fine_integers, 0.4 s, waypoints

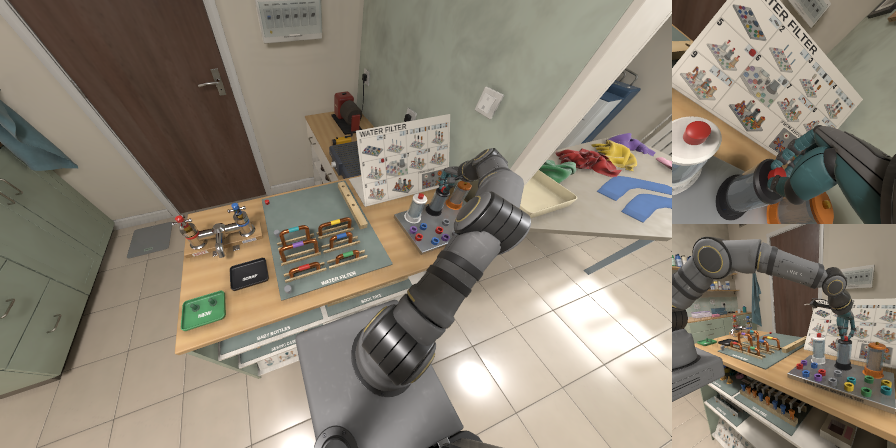R 468 -438 993, 2 0 -100, 97 -26 2, 8, tips 12 27 104, 19 46 105, 0 48 105. Base. Head -19 51. Camera 9 135 1546, 60 -20 -78, -32 -95 0
46765,-43819,99302,24795,19079,326,752,1153,2675,10389,1858,4605,10543,1,4767,10452,0,0,0,-3296,8900

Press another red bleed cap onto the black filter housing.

46779,-43889,99422,24873,19139,312,736,1140,2559,10389,1878,4725,10549,-51,4880,10476,2,-5,-1,-3290,8900
